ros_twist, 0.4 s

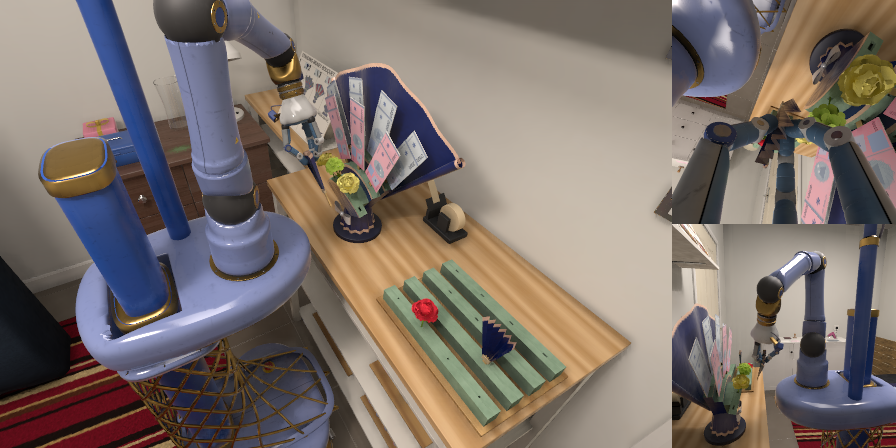R 304 101 279, 8 -38 -92, 99 -6 11, 6, tips 0 -16 146, 6 6 144, -6 6 144. Base. Camera -6 -645 754, 34 68 -65, 89 -46 -2

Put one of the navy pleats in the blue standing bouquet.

twist: {linear: {x: 0.027, y: 0.234, z: -0.032}, angular: {x: -0.34, y: -0.06, z: -0.08}}
gripper: {position: 0.000}
thumb: {thumb_x: 0.000, thumb_y: 0.000, thumb_z: 0.000}
index: {index_x: 0.000, index_y: 0.000, index_z: 0.000}
middle: {middle_x: 0.000, middle_y: 0.000, middle_z: 0.000}
cmd_vel: {linear: {x: 0.000, y: 0.000}, angular: {z: 0.000}}
